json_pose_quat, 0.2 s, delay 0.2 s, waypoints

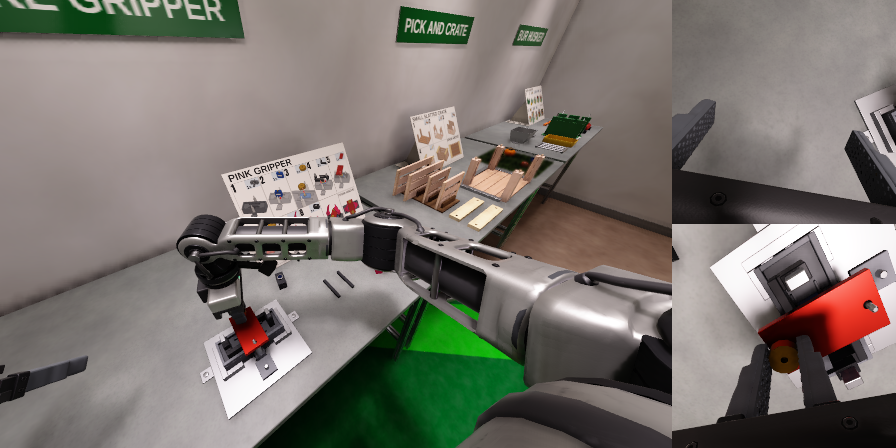R 445 36 82, 0 0 -100, -100 7 0, 22. L 410 296 176, 55 -20 -81, -34 -94 0, 110. Base. Camera 118 -37 525, 71 -34 -61, -43 -90 0
{"right": {"position": [0.445, 0.036, 0.082], "rotation": [0.001, -0.680, 0.733, 0.000], "gripper": 0.022}, "left": {"position": [0.410, 0.296, 0.176], "rotation": [0.053, 0.937, -0.166, 0.304], "gripper": 0.110}, "base": [0.000, 0.000, 0.000]}

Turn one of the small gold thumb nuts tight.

{"right": {"rotation": [0.000, -0.680, 0.733, 0.003], "gripper": 0.031}, "left": {"rotation": [0.055, 0.936, -0.167, 0.305]}}
